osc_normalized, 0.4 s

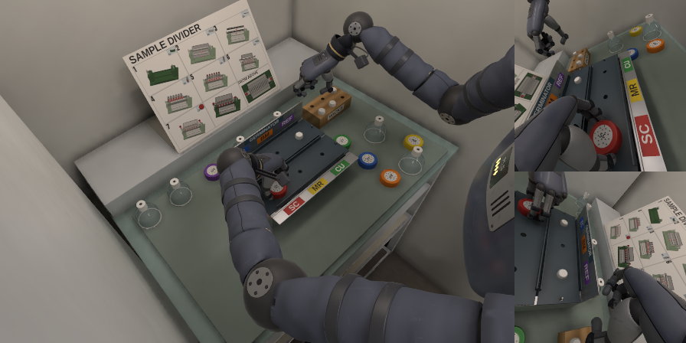R 497 -418 162, 2 -4 -100, 85 53 0, 23, tips 17 20 106, 17 73 107, 6 43 74, -10 40 66, -21 39 59. L 497 -120 95, -13 1 -99, 9 100 0, 50, tips 15 -14 125, 24 -78 125, 7 -78 125, -10 -42 56, -22 -42 51. Base. Camera 294 348 836, 29 -53 -80, -91 -40 -6

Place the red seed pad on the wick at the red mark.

[-0.097, -0.250, -0.252, 0.051, 0.022, -0.372, 0.52, 0.000, 0.000, 0.000, 0.000, 0.000, 0.000, 0.000, 0.000, 0.000, 0.000, 0.000, 0.000, 0.000, 0.000, 0.000, 0.000, 0.000, 0.000, 0.000, 0.000, 0.000, 0.27, 0.000, 0.000, 0.000, 0.000, 0.000, 0.000, 0.000, 0.000, 0.000, 0.000, 0.000, 0.000, 0.000, 0.000, 0.000, 0.000, 0.000, 0.000]
